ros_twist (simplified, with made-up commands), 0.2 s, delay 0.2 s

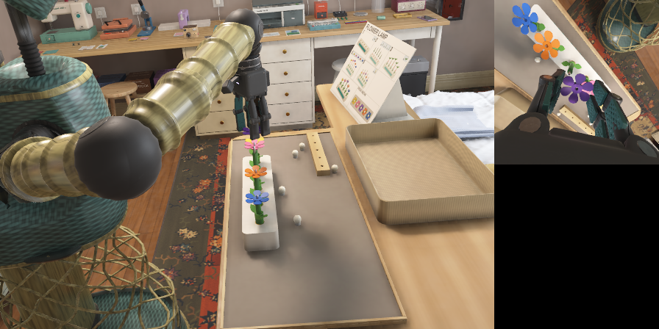R 589 -122 225, 1 1 -100, -52 86 0, 51. Base. Camera 615 -1110 673, -4 87 -49, 100 0 -9

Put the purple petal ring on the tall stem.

twist: {linear: {x: 0.001, y: -0.015, z: -0.021}, angular: {x: 0.02, y: -0.02, z: -0.03}}
gripper: {position: 0.041}
cmd_vel: {linear: {x: 0.000, y: 0.000}, angular: {z: 0.00}}
